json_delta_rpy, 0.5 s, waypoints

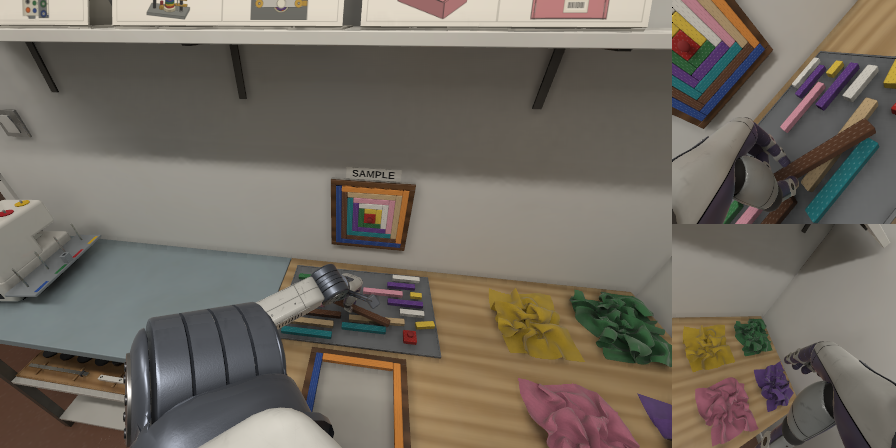R 595 35 522, 0 0 -100, 100 0 0, 96, tips 15 -12 123, 21 106 124, 4 106 125, -13 107 122, -28 104 102. L 415 516 60, 3 3 -100, -84 -54 -4, 4, tips 15 -33 124, 15 -61 125, 6 -44 65, -9 -41 57, -21 -40 52. Base. Camera 95 75 738, 42 70 -58, 86 -52 0

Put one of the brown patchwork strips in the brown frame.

{"right": {"position": {"x": 0.0, "y": -0.1, "z": 0.3}}, "left": {"position": {"x": -52.9, "y": -48.6, "z": 3.5}, "rotation": {"roll": -1.0, "pitch": -0.2, "yaw": -22.6}, "grip": 0.00, "thumb": {"thumb_x": 0.9, "thumb_y": -10.7, "thumb_z": -3.5}, "index": {"index_x": 2.2, "index_y": 10.5, "index_z": -4.0}, "middle": {"middle_x": 0.0, "middle_y": -1.4, "middle_z": -2.2}, "ring": {"ring_x": -0.7, "ring_y": -2.6, "ring_z": -1.6}, "little": {"little_x": -0.3, "little_y": -1.8, "little_z": -1.7}}}
